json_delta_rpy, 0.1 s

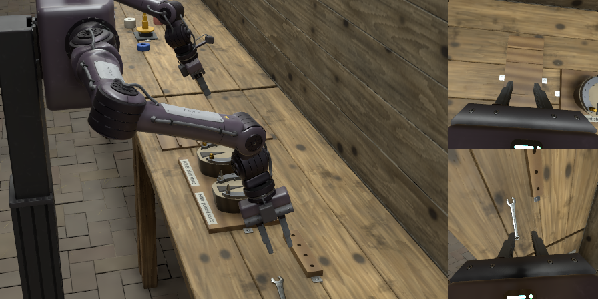R 429 -515 140, 29 -23 -93, 94 -13 33, 34. L 459 347 170, 43 0 -90, 0 -100 1, 44. Camera -25 -1727 1029, 23 86 -45, 97 -25 2

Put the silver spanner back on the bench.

{"done": true}
